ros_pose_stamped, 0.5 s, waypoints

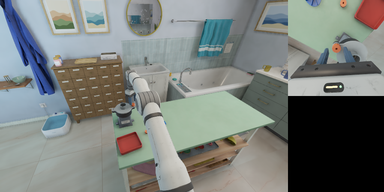R 796 51 1022, -1 0 -100, -69 73 0, 47. Camera 11 131 1598, 81 -18 -55, -21 -98 0
pose: {position: {x: 0.7962, y: 0.0513, z: 1.0225}, orientation: {x: 0.369, y: -0.929, z: 0.000, w: 0.005}}
gripper: {position: 0.0470}

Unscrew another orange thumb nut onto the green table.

pose: {position: {x: 0.7958, y: 0.0513, z: 1.0221}, orientation: {x: 0.242, y: -0.970, z: 0.000, w: 0.002}}
